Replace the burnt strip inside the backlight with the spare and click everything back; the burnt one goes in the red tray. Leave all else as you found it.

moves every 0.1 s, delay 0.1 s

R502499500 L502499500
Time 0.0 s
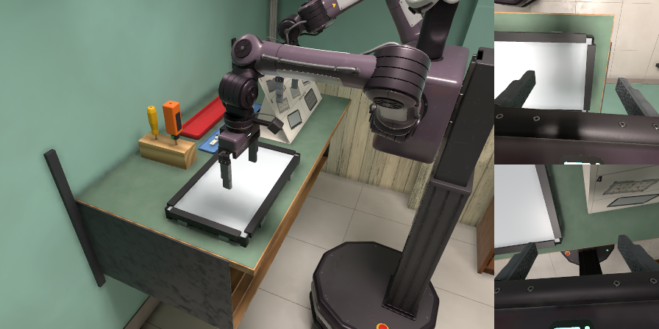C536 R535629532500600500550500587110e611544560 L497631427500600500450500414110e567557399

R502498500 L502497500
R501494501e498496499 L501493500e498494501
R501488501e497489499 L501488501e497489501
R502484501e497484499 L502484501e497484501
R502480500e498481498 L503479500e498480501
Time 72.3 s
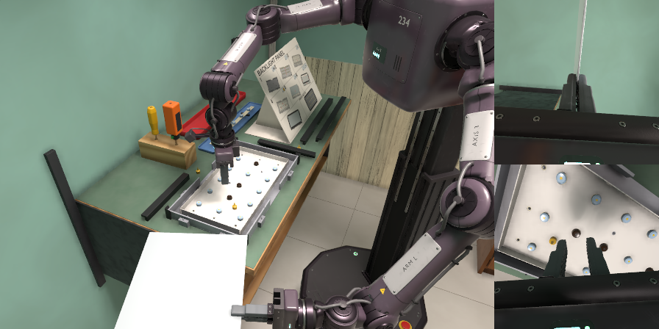C536 R484663461500600500486500599026e515569524 L493666356400500505500400500001e602604368

R517506478500488500500
R511508487500493500500
R506505495
hold
hold
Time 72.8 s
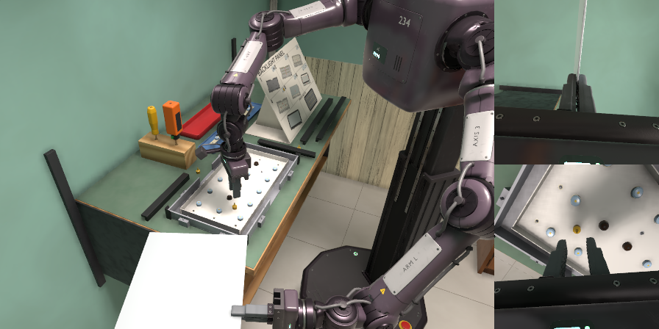C536 R492666450500600500468500595026e517571515 L493666356400500505500400500001e602604368

hold
hold
hold
R500500502
hold
hold
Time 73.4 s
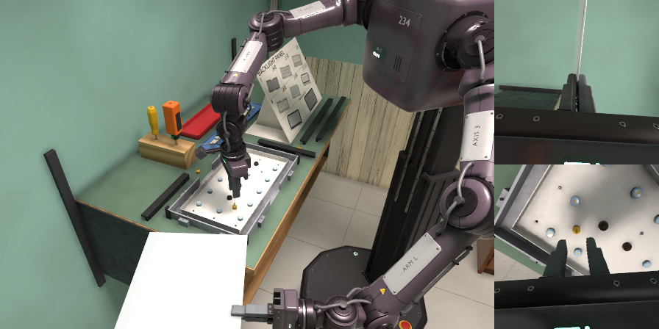C536 R492667450500600500468500595026e517571515 L493666356400500505500400500001e602604368

R501499501
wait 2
R501506502
R501515501
R501522501
R501524501
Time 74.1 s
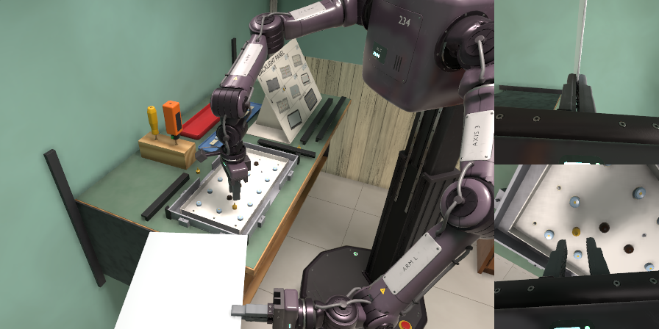C536 R492670450500600500468500595026e518573514 L493666356400500505500400500001e602604368

R501521502
R501515502
R501507501
hold
hold
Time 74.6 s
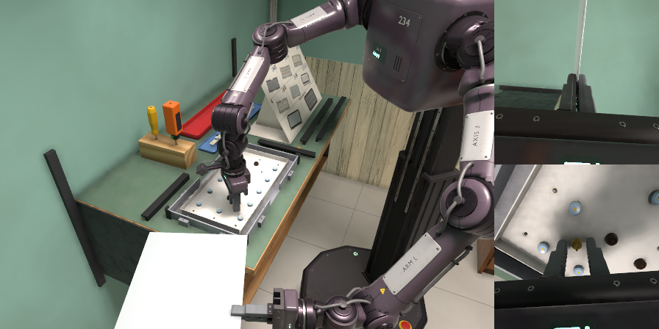C536 R492680450500600500468500595026e520578511 L493666356400500505500400500001e602604368

R501499502500500500474
hold
hold
hold
hold
hold
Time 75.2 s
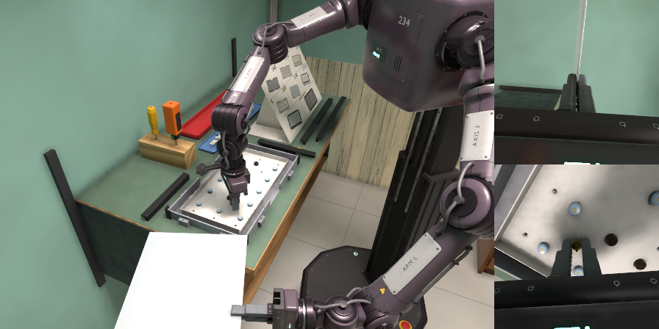C536 R492680450500600500468500595013e520578511 L493666356400500505500400500001e602604368

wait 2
R502492502
R502483502
R500476504e495486503
R498475508500502500500
R495479518500506499500
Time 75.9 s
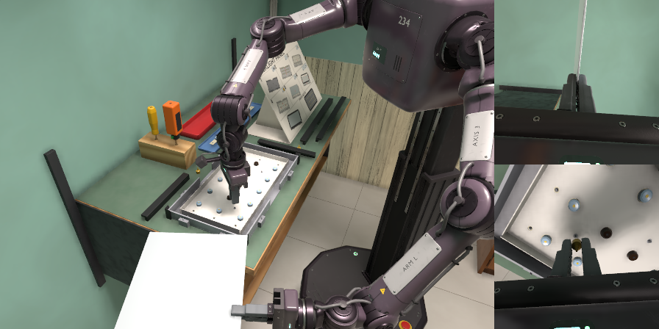C536 R491672451499600500468500595013e518575513 L493666356400500505500400500001e602604368

R492484527500509499500
R487489536500513500500
R485493543500515500500
R484497547500516500500e499497533
R484499547500517500500e501498531
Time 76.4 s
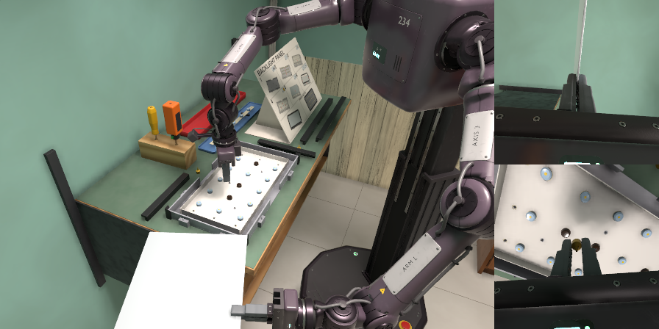C536 R485666469500600500490500600013e515571529 L493666356400500505500400500001e602604368

R484499548500517500500e502500529
R484499548500517500500e504499529
R483500548500517500500e505499526
R483501547500516500500e505500522
R484504545500515500500e505501518
